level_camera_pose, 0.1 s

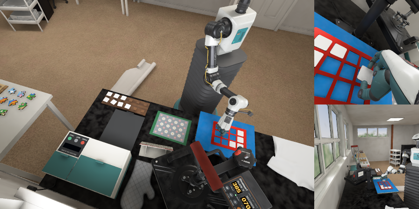R 476 979 467, -1 100 1, -46 1 -89, 22, tips 17 21 107, 17 71 108, 6 45 64, -10 42 57, -22 41 52. Base. Camera 1124, 4 83 56, 100 -4 0
R619745367499600501454501411022t500500500i500500500m500500500r500500500l500500500 B500500500

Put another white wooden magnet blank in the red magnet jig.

R632747362500600500464500407007t500503499i501495498r500501500
